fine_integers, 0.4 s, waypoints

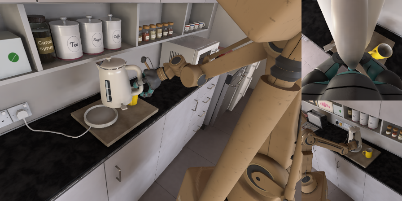R 488 376 252, 14 82 -56, 81 -42 -42, 25, tips 0 -7 118, 8 5 119, -45 26 116. Camera -219 412 651, 82 -13 -56, -9 -99 8
48824,37648,25181,-20316,-9550,-6862,2521,0,-748,11761,803,464,11881,-4525,2613,11595

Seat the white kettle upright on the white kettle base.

48115,39735,24737,-19341,-9007,-7405,2126,700,1230,9934,-1292,-1534,9035,-3019,951,11286
